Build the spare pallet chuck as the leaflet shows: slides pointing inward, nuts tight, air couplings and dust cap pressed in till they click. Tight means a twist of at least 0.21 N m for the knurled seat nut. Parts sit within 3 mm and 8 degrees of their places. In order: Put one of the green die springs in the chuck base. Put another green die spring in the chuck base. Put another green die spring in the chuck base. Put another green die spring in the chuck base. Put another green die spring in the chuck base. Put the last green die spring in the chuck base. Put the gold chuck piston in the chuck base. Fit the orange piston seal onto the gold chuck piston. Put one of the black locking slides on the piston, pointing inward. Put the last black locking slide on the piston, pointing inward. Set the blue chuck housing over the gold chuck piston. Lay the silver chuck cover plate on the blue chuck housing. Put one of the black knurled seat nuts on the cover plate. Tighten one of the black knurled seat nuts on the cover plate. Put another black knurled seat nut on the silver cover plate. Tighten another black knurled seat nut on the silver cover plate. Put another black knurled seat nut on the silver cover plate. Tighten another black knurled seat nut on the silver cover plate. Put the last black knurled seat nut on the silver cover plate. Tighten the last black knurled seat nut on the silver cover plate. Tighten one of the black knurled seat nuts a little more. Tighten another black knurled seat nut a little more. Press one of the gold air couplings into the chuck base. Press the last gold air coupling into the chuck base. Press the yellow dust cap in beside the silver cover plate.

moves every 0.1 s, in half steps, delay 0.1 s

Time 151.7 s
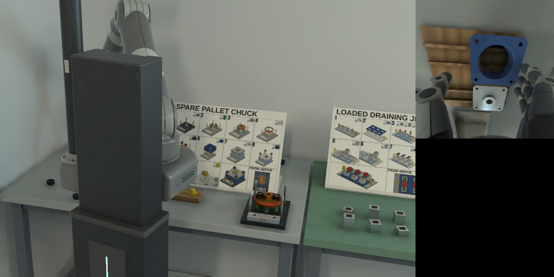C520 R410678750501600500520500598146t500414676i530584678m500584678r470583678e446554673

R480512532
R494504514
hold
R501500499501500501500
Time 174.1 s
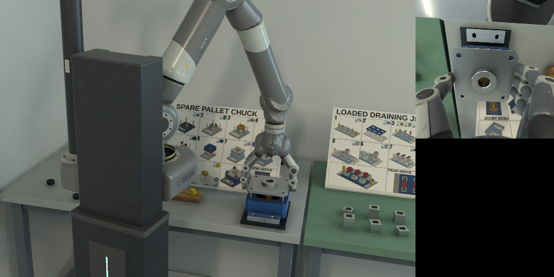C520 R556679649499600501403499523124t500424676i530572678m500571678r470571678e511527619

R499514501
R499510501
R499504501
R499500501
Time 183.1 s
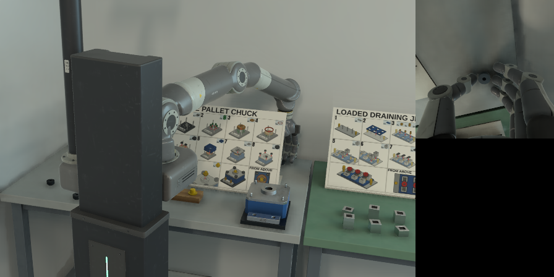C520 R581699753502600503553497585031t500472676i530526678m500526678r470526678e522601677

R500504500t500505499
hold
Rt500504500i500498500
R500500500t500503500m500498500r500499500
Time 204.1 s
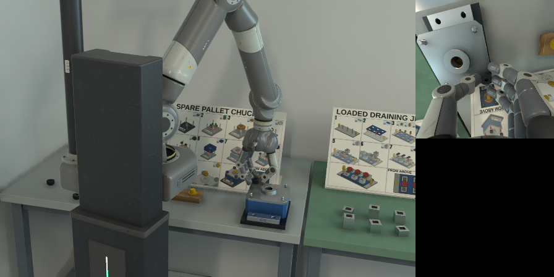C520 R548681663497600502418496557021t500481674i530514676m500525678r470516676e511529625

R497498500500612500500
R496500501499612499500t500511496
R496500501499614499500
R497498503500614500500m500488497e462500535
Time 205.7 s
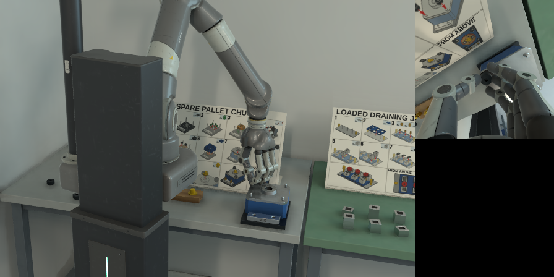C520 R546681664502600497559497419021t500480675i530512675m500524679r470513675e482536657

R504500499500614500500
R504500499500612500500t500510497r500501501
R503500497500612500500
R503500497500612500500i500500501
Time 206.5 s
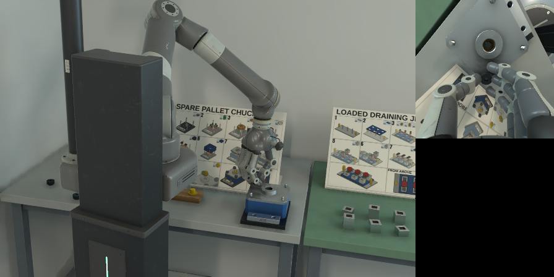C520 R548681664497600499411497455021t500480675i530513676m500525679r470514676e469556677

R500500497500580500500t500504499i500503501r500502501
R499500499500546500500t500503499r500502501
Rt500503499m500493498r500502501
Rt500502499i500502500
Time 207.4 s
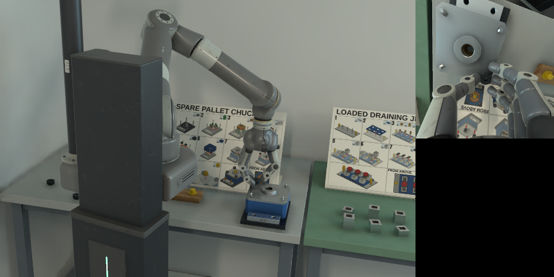C520 R548681664497600500400497501023t500478676i530516677m500525679r470517677e465565682

R500494500500486500500t500497500i500504500m500504500r500504501
R501490501500462500500t500496500i500505500m500505500r500505500
R500488503500432500500t500493500i500509501r500508501
R499492501500408500500i500508501m500500499r500507500
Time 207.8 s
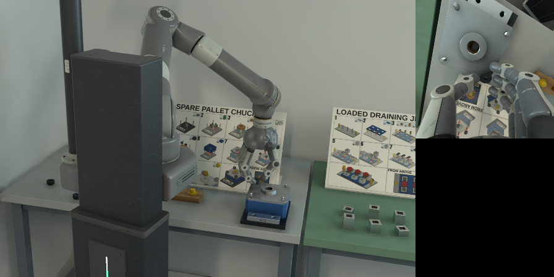C520 R548680664497600499402497479030t500475676i530520677m500529679r470521678e466562681

R499496501500394500500
R499500501500388500500
R499500501500386500500i500502500r500501500
R497498500500386500500m500499500
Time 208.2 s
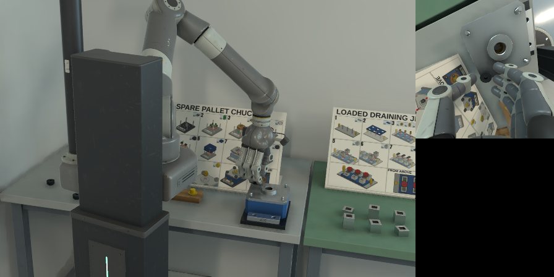C520 R547679664498600497448497415035t500470676i530526678m500528678r470527678e470550673

R496498501500388500500
R497500500500388500500
R497500500500388500500
R497500497500388500500
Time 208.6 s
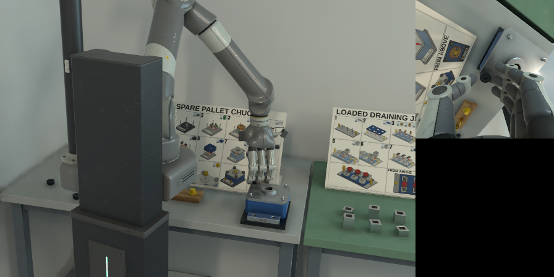C520 R547679664501600497522497402034t500470676i530528678m500528678r470527678e477540663

R497500497500386500500
R499498499500386500500
R499498499500388500500
R499500496500388500500
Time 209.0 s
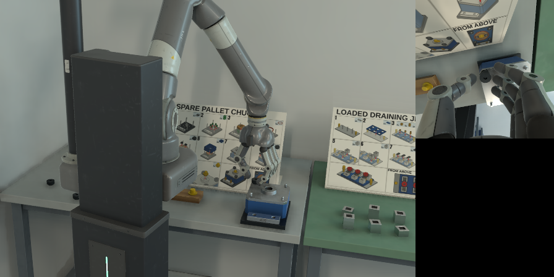C520 R546679664503600498589496454034t500470676i530528678m500528678r470527678e484532652

R499500496500388500500
R500500497500388500500
R500500497500388500500
R503498497499388501500
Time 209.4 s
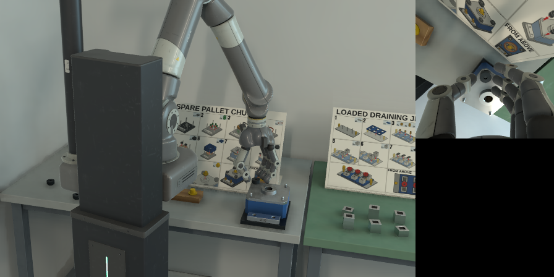C520 R546679664504600501593496538034t500470676i530528678m500528678r470527678e492528642

R503498497500388503500
R504500499501388501500
R503500497500388500500
R503500500500386500500
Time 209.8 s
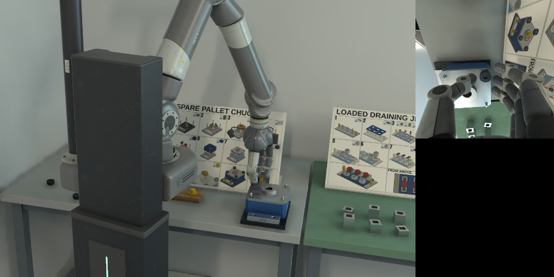C520 R547679663501600503521496598034t500470676i530528678m500528678r470527678e500527633

R503500500500386500500e526502479
R503500500500388500500
R501500501500388500500
R503500503499388501500
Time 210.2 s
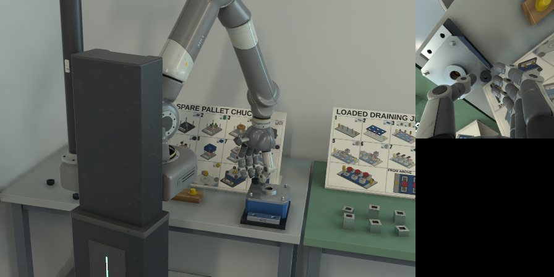C520 R547679663498600503439497579034t500470676i530528678m500528678r470527678e506527628

R503500503499388501500
R501502504500388500500
R500506503501390501500
R499510501501402501500
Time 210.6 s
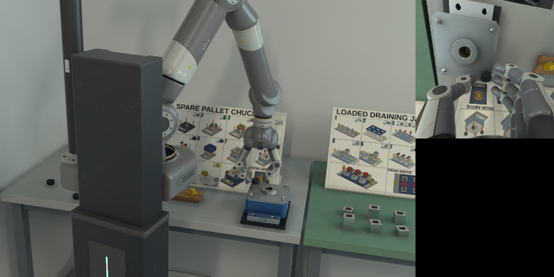C520 R548679664497600500400497505034t500470676i530528678m500528678r470527678e511528623

R500512503500420500500
R499508501500454500500
hold
hold
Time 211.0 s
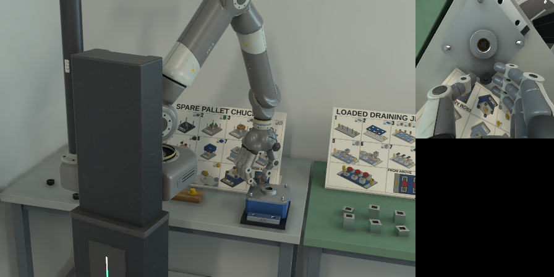C520 R547681664496600498410496457034t500470676i530528678m500528678r470527678e516530621

hold
Rt500506500i500495500m500495500r500496500
R500500500500506500500
R501500499500508500500i500495500m500495500r500496500
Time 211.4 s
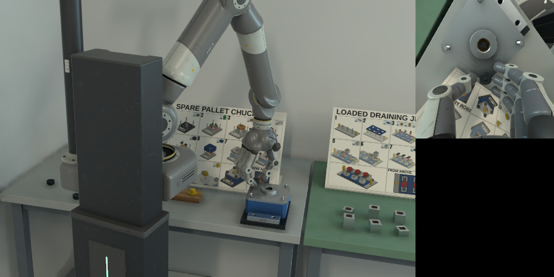C520 R547681664496600498409496458031t500472676i530526678m500526678r470526678e516530621

R501500499500514500500t500501499i500495500m500500499r500496500
R500500497500540500500t500500499i500495500r500496500
R500500494500568500500r500496500
R500500492497594500500t500507499i500500499m500496500r500501500
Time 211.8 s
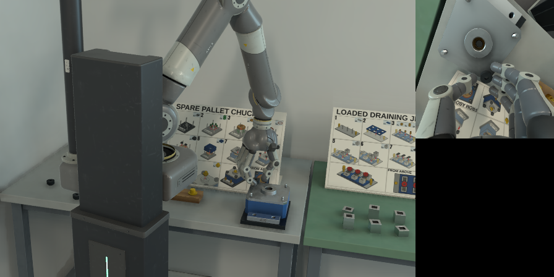C520 R548681665497600500402497478032t500471677i530520678m500526678r470521678e516530622

R501502486497612500500t500512497i500499499m500494499r500499499
R499500496500614500500t500516495i500496498m500492498r500497498
R499500499500614500500t500514495m500491497r500495498
R497500497500614500500i500495499m500490498r500495499
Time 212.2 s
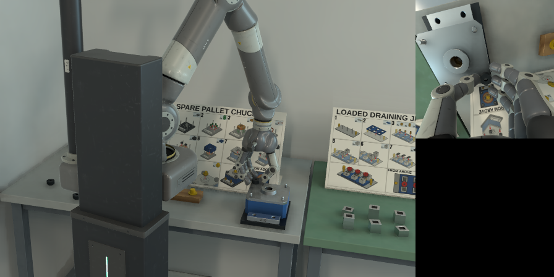C520 R548681663497600502418496557022t500479674i530517677m500525678r470519677e511529625

R496500498500612500500m500489497
R497498500500612500500
R497500500500612500500t500510497i500498500r500498500
R496500501500614500500m500488497
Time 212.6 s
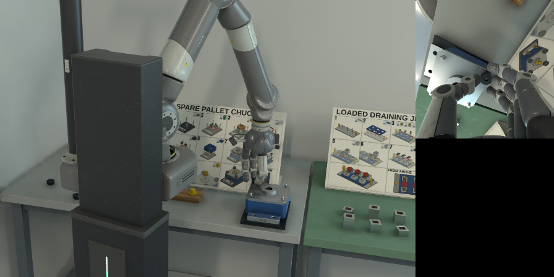C520 R547681663499600504490496599021t500480674i530514676m500525678r470515676e506528630

R497498503500614500500
R498500504499612499500t500511497r500499500e458506541
R498500504497612500500t500511496i500499500m500488497r500499500
R498500504500612500500
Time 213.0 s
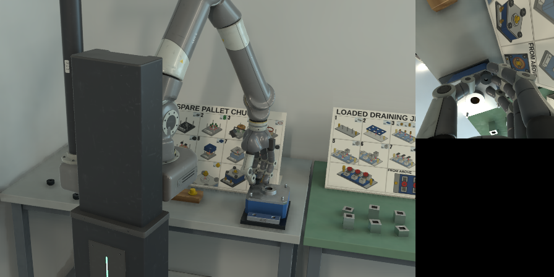C520 R546681663503600503570496572021t500480675i530513676m500524678r470514676e499528637

R500500503500612500500t500510497
R501500504500614500500t500509497i500501500m500489497r500501500
R501500504499614499500t500507497m500490497
R503500503499612499500t500506498i500502501m500491498r500502501e456524553
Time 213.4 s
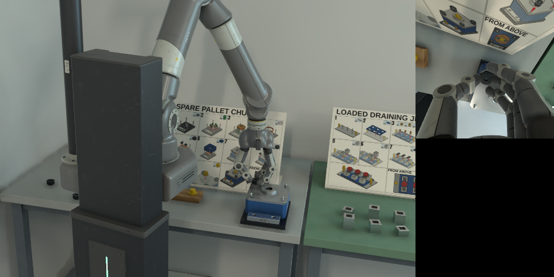C520 R546681664503600500600497493021t500480675i530512676m500524679r470513676e491530646

R503500503500612500500t500505498i500502501m500492498r500502501
R503500503500612500500m500491498r500502501
R504500502500614500500m500491497
R503500500500612500500
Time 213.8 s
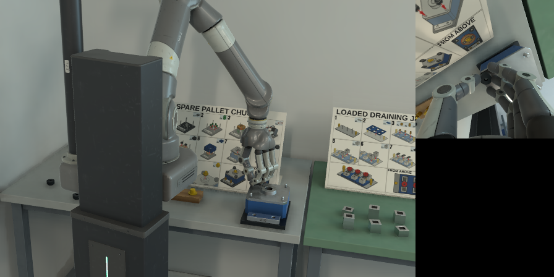C520 R546681664502600497559497419021t500479675i530514677m500524679r470515677e482536657

R503500500500612500500
R503500500500614500500
R503500500500614500500t500506498
R503500497500612500500m500491497
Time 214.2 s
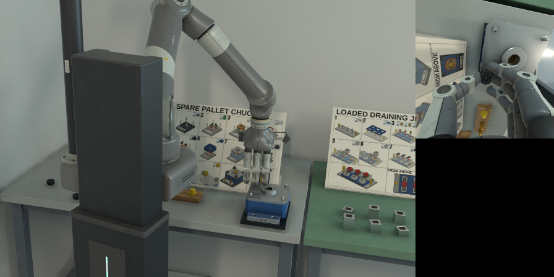C520 R547681664499600497476497403021t500479675i530514677m500524679r470516677e475545668

R503500497500612500500
R503500497499612501500
R501500499499610501500
R501500499500600500500
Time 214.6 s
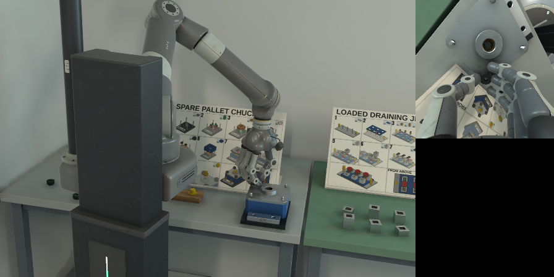C520 R548681664497600498411496455021t500479675i530514677m500524679r470516677e469556677

R500500497500580500500
R500500497500546500500
hold
hold
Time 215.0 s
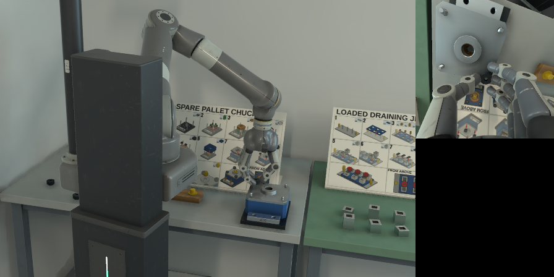C520 R548681664496600500400496503021t500479675i530514677m500524679r470516677e466565682

Rt500505499m500493498
R500500500500500500500t500502500m500498500
Rt500499500i500501500m500501500r500501500
Rt500498500i500503500m500502500r500503500
R500500500t500496499i500504500m500503499r500504500
Rt500495500i500505500m500504500r500505500
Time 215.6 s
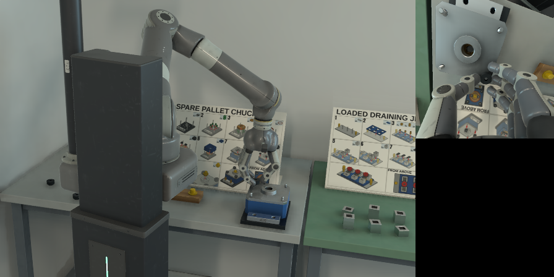C520 R548681664496600500400496502025t500478676i530516677m500526679r470517677e466564682

Rt500493500i500510501m500505500r500508501
Ri500509501m500501500r500508501
Ri500507501
Rm500498499
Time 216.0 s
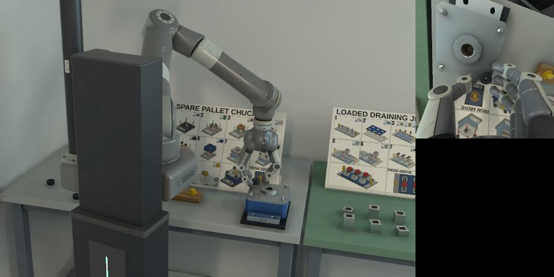C520 R548681664496600500400496502035t500472676i530525678m500530679r470525678e466564682

R500498500i500502500
R500486500
R497474500500498500500
R483464502500482500500
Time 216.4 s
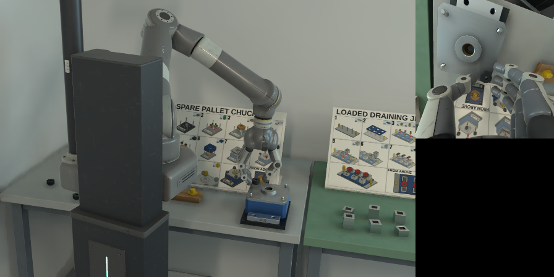C520 R548679664497600500400497502034t500471676i530527678m500528678r470527678e465564682

R467462506501462499500
R446468512501440499500
R427480515503420500500
R419490515503412500500
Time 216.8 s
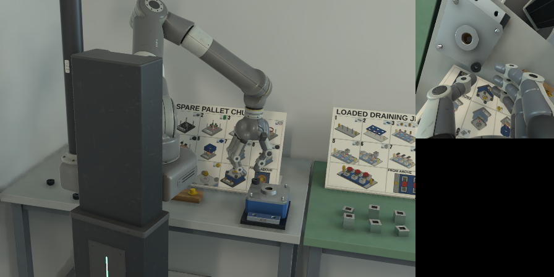C520 R539672666497600501406498467034t500471676i530527678m500528678r470527678e457554675

R416498512503412497500
R414506513503410497500
R412510513501410499500
R414510513501412499500
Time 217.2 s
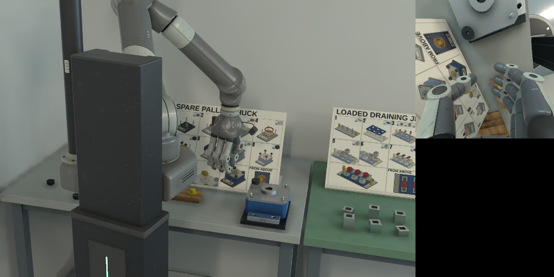C520 R520672669499600501449500414034t500471676i530527678m500528678r470527678e447541661

R413510512501412499500
R415510510501410499500
R415510510501410499500
R416510512501412499500
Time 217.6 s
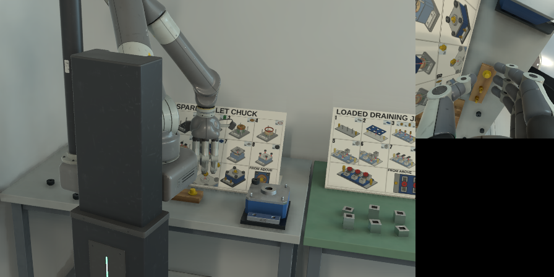C520 R501674672499600502515502401034t500471676i530527678m500528678r470527678e442531647

R416510512501412499500
R414512513501412499500
R415512510501412499500
R415512507501410499500
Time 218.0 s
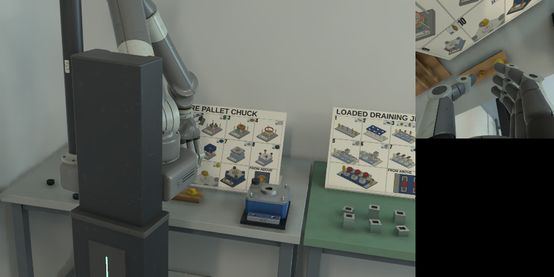C520 R482677675500600502574501433034t500471676i530527678m500528678r470527678e442526637

R415514505501412499500
R416516500500412497500
R417516498500412497500
R418520493499412499500
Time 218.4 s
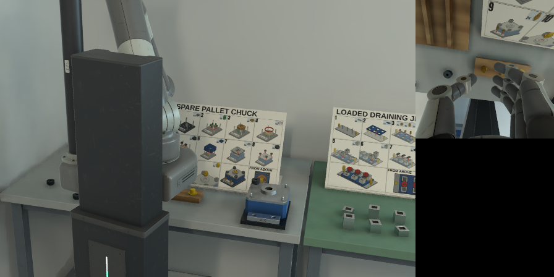C520 R463680676501600503600499496034t500471676i530527678m500528678r470527678e441524632

R421524491499412499500
R424530488501412499500
R427534485501412499500
R436534486499416499500
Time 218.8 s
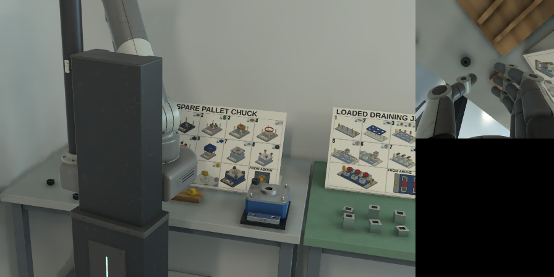C520 R446687674502600504580496560034t500471676i530527678m500528678r470527678e439526634

R443534487499426499500
R457524491500446500500
R473514495500466500500
R490506498
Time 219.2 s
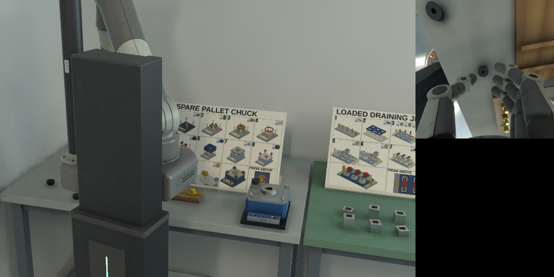C520 R434693672502600504541496591034t500471676i530527678m500528678r470527678e435529639

R499502499499498501500
hold
hold
R500500500500500500500
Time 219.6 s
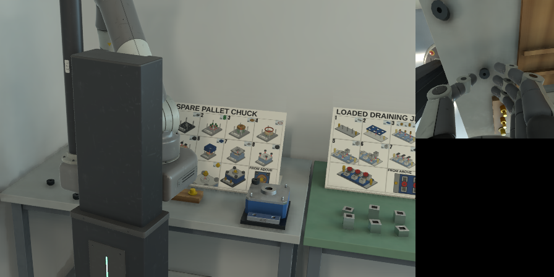C520 R434693672501600503537496593034t500471676i530527678m500528678r470527678e435530640

R500502500t500498500i500502500m500502500r500503500
R501514501
R503524503r500502500
R501528501
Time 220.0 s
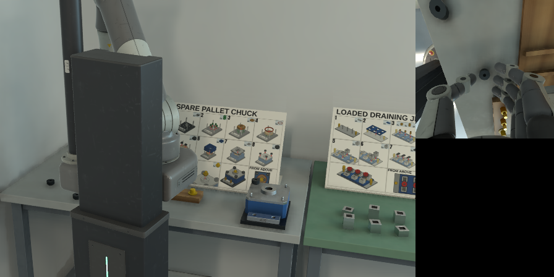C520 R434696672502600503537496593037t500469676i530529678m500529678r470529678e435531641

R501526499
R500514500
hold
Rt500499501
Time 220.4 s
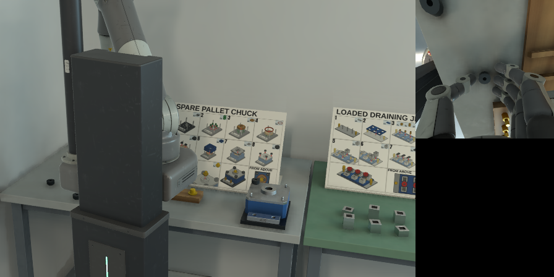C520 R434699672501600503537497593037t500469675i530529678m500530678r470529678e435534647

hold
Rt500503501i500496500m500496500r500496500
Rt500506500i500494500m500494500r500494500
Rt500503500i500499500m500498500r500499500
R500504503503500500500t500505499i500498500m500498500r500498500
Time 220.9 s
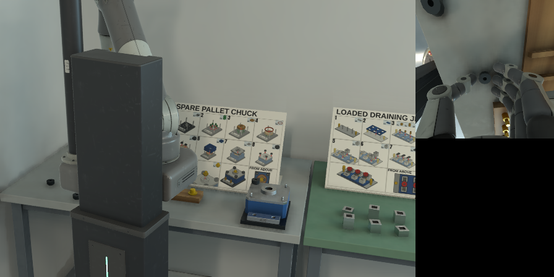C520 R434699671501600503537497593031t500471676i530526678m500526678r470526678e435534647

Rt500505499i500498500m500498500r500498500
Rt500505499
Rm500498499
Rt500504499i500498499m500498499
R501500501r500499499
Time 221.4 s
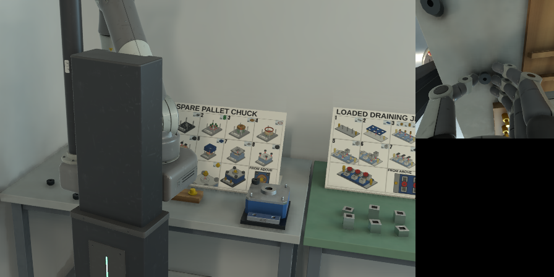C520 R434699672501600503537497593026t500475675i530524678m500524678r470524678e436534647

R501490501
R504478502501498499500r500499500
R518464502500488500500t500502500
R537454505500476500500
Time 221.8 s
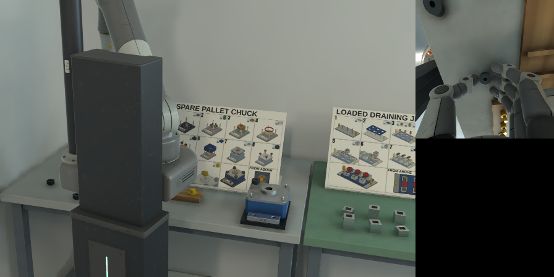C520 R435697672501600504537496593025t500476675i530522677m500524678r470523677e436532645

R567450512499458499500m500497500
R589452514497444500500r500499500
R598460513497438500500
R603464512499438499500t500503499i500499500m500496499
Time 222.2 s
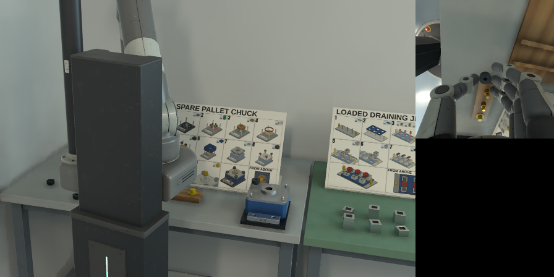C520 R450686674500600503501497600025t500476675i530522677m500524678r470522678e449525638

R599470507497440497500
R596476502497442497500e555488483
R596482496499442499500e552492483
R597486487499442499500e550494481
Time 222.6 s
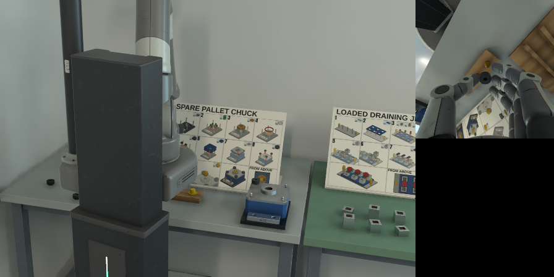C520 R472679675499600502457498590025t500476675i530521677m500524678r470522678e465521633

R597488479499444499500e548496481
R595490470500442500500e546496479
R595490465500440500500
R592490459499442499500
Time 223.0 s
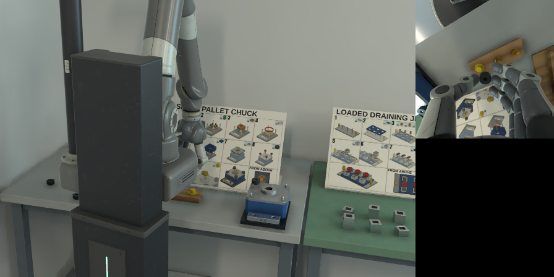C520 R493677669498600502422497563025t500476675i530521677m500524678r470522678e477519628

R591492455499442499500
R590494450499442499500
R592494446500440500500
R592494443500440500500
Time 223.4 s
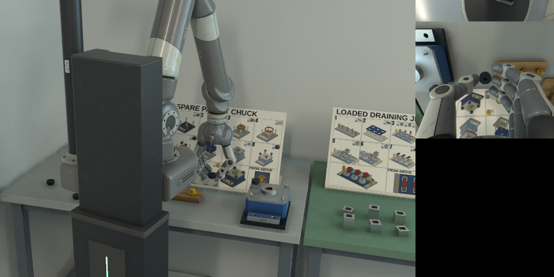C520 R513675659497600500403497523025t500476675i530521677m500524678r470522678e486519622

R592498441499440499500
R586502443499444499500
R563504456499458501500
R544506468500472500500
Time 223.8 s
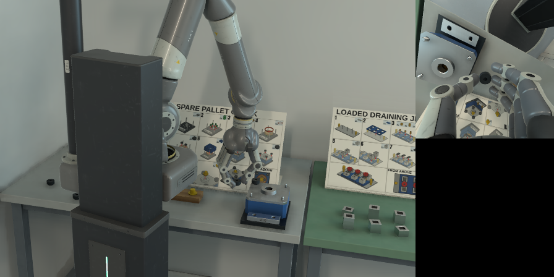C520 R532675646496600499402496481025t500476675i530521677m500524678r470522678e495520617

R534506475499478499500
R529506479499482499500
R525506483499486499500
R518504487500490500500
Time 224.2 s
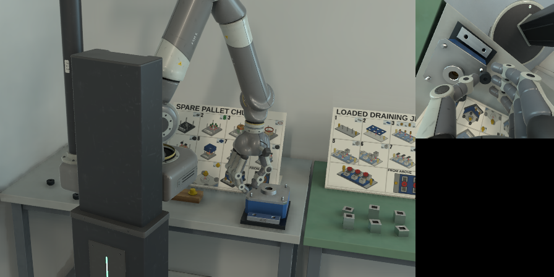C520 R539676640496600499406496465025t500476675i530521677m500524678r470522678e501521614

hold
hold
hold
R504506504497500503500
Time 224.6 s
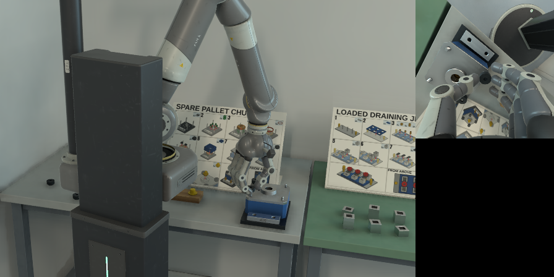C520 R541677639496600499408496462025t500476675i530521677m500524678r470522678e504522611

R505512506495500507500e529514506
R505516506e531514501
R501514501499506501500e523510498
R500508500500532500500e518506487
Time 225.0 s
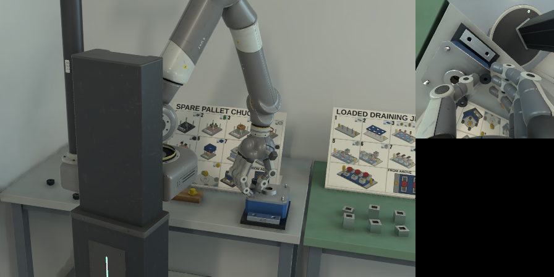C520 R542679640493600496408492463025t500476675i530521677m500524678r470522678e509524612

R501504499500564500500t500502500e508502485
R500502497500590500500
R497500497500604500500m500496499r500499500
R497498497500608500500t500502500m500496499
